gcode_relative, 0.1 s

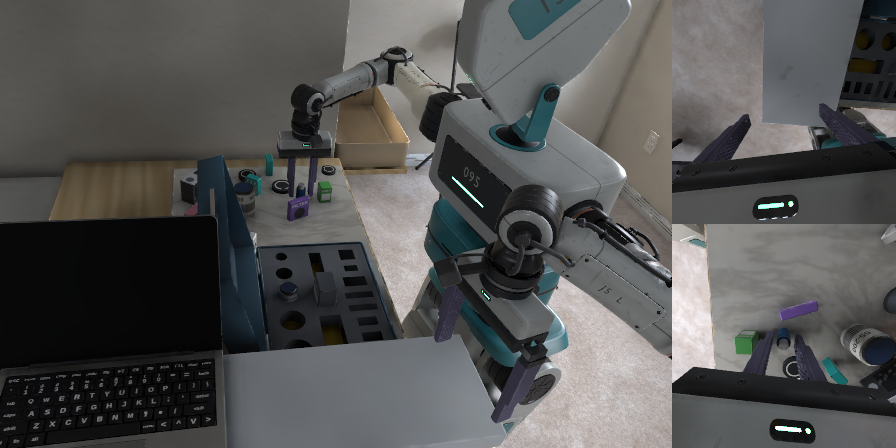R 285 -456 917, 0 0 -100, 98 -22 0, 39. L 350 320 1147, 0 0 -100, 0 -100 0, 128. Base. Camera 770 664 1749, -38 -70 -61, -91 40 10

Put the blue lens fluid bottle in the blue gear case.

T1 G91 G1 X0.0 Y0.0 Z0.0 A0.2 B-0.2 C0.0 S39.5
